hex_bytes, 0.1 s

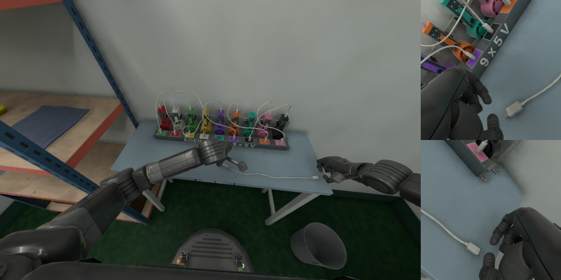R 472 550 276, 10 100 0, -5 0 100, 4, tips 18 33 106, 18 61 107, 7 43 74, -10 40 66, -21 39 60. L 51 539 345, -8 100 5, -49 1 -87, 7, tips 18 -31 106, 18 -63 108, 6 -43 74, -10 -40 66, -22 -39 60. Base. Camera 579, 0 76 65, 100 0 0

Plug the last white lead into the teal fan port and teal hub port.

800800800800800800F41800800800800800800800800800800800800800800800800800800800800800EB9800800800800800800800800800800800800800800800800800800
